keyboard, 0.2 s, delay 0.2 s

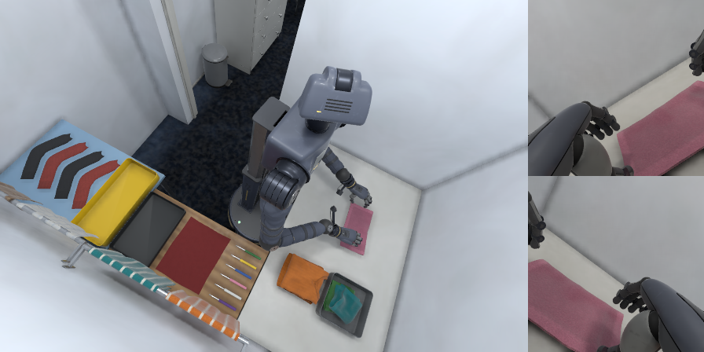R 610 1228 177, 45 89 -5, 85 -44 -28, 64, tips 15 7 124, 21 86 125, 4 87 125, -12 87 121, -28 90 109. L 692 1228 358, 32 89 -33, -79 44 42, 53, tips 15 -12 124, 21 -81 125, 4 -81 125, -12 -81 121, -28 -84 109. Base. Camera 2085, 11 92 38, 99 -12 0

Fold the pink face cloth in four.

R> a2 r18 s9 i1 q1 j6 z6 little 0 1 0 L> d6 r13 s1 i5 j5
